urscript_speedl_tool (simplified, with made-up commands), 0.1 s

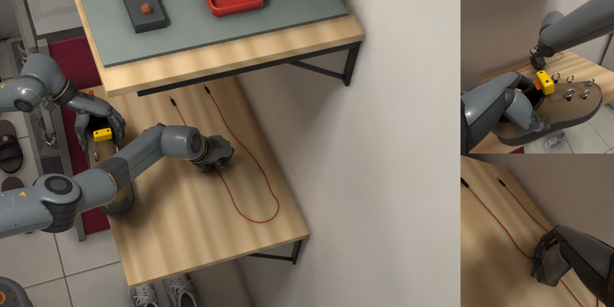R 39 1559 1099, 0 100 -2, 78 1 63, 0, tips 18 37 107, 24 49 109, 6 45 63, -14 43 56. L -226 1467 1094, 13 91 -39, -96 0 -29, 58, tips 17 -10 124, 27 -82 125, 6 -87 125, -16 -89 121. Camera 1558, 4 81 59, 100 -5 0

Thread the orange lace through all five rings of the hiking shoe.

right: speedl(in_tool([0.000, 0.000, -0.005, 0.00, 0.00, 0.00]), a=5)
right: rq_move(255)
right: set_thumb([0.000, 0.000, 0.000])
right: set_index([0.000, 0.000, 0.000])
right: set_middle([0.000, 0.000, 0.000])
right: set_ring([0.000, 0.000, 0.000])
left: speedl(in_tool([0.000, 0.000, 0.000, 0.00, 0.00, 0.00]), a=5)
left: rq_move(142)
left: set_thumb([0.000, 0.000, 0.000])
left: set_index([0.000, 0.000, 0.000])
left: set_middle([0.000, 0.000, 0.000])
left: set_ring([0.000, 0.000, 0.000])
